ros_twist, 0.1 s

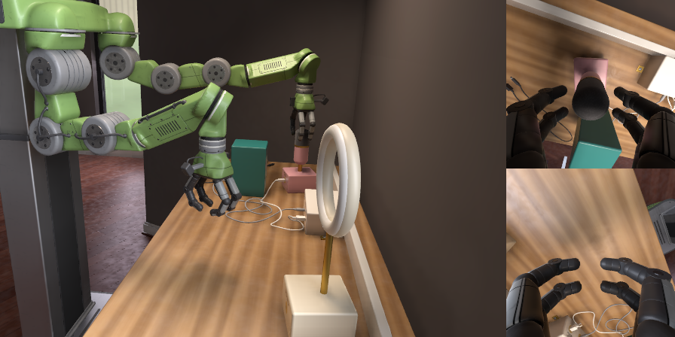R 495 -332 900, 0 0 -100, -86 51 0, 26, tips 19 -21 131, 18 21 130, -18 21 130, -18 -21 131. L 718 245 967, 1 0 -100, 26 -97 0, 67, tips 18 41 143, 18 -42 144, -18 -42 144, -18 43 144. Base. Camera 648 -1212 1292, -6 95 -30, 100 8 4

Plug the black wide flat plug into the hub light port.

right_twist: {linear: {x: 0.000, y: 0.000, z: 0.000}, angular: {x: 0.00, y: 0.00, z: 0.00}}
right_gripper: {position: 0.026}
right_thumb: {thumb_x: 0.000, thumb_y: 0.000, thumb_z: 0.000}
right_index: {index_x: 0.000, index_y: 0.000, index_z: 0.000}
right_middle: {middle_x: 0.000, middle_y: 0.000, middle_z: 0.000}
right_ring: {ring_x: 0.000, ring_y: 0.000, ring_z: 0.000}
left_twist: {linear: {x: -0.044, y: 0.091, z: 0.130}, angular: {x: 0.01, y: -0.01, z: 0.73}}
left_gripper: {position: 0.061}
left_thumb: {thumb_x: 0.001, thumb_y: -0.036, thumb_z: -0.038}
left_index: {index_x: 0.000, index_y: 0.046, index_z: -0.055}
left_middle: {middle_x: 0.000, middle_y: 0.043, middle_z: -0.055}
left_ring: {ring_x: 0.000, ring_y: -0.044, ring_z: -0.055}
cmd_vel: {linear: {x: 0.000, y: 0.000}, angular: {z: 0.00}}
